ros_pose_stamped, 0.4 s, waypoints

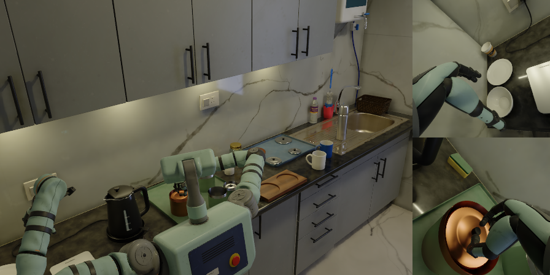R 552 -245 97, 5 0 -100, 99 10 5, 12, tips 15 21 91, 15 54 92, 6 38 53. L 346 429 350, 0 0 -100, -87 -50 0, 81, tips 13 10 103, 18 -89 104, 3 -90 105. Base. Camera -772 583 1060, 73 -56 -39, -62 -78 -5
right_pose: {position: {x: 0.5521, y: -0.2455, z: 0.0974}, orientation: {x: 0.669, y: 0.743, z: 0.018, w: 0.017}}
right_gripper: {position: 0.0122}
right_thumb: {thumb_x: 0.0153, thumb_y: 0.0210, thumb_z: 0.0911}
right_index: {index_x: 0.0150, index_y: 0.0539, index_z: 0.0923}
right_middle: {middle_x: 0.0057, middle_y: 0.0377, middle_z: 0.0531}
left_pose: {position: {x: 0.3464, y: 0.4290, z: 0.3495}, orientation: {x: -0.866, y: 0.501, z: 0.000, w: 0.001}}
left_gripper: {position: 0.0806}
left_thumb: {thumb_x: 0.0127, thumb_y: 0.0103, thumb_z: 0.1033}
left_index: {index_x: 0.0178, index_y: -0.0890, index_z: 0.1043}
left_middle: {middle_x: 0.0034, middle_y: -0.0895, middle_z: 0.1052}
base: {forward: 0.0000, left: 0.0000, turn_left: 0.000}

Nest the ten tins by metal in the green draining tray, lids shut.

right_pose: {position: {x: 0.5521, y: -0.2450, z: 0.1276}, orientation: {x: 0.669, y: 0.743, z: 0.018, w: 0.017}}
right_gripper: {position: 0.0172}
right_thumb: {thumb_x: 0.0143, thumb_y: 0.0185, thumb_z: 0.0900}
right_index: {index_x: 0.0144, index_y: 0.0601, index_z: 0.0913}
right_middle: {middle_x: 0.0052, middle_y: 0.0365, middle_z: 0.0617}
left_pose: {position: {x: 0.3461, y: 0.4290, z: 0.3496}, orientation: {x: -0.866, y: 0.501, z: 0.000, w: 0.001}}
base: {forward: 0.0000, left: 0.0002, turn_left: 0.000}
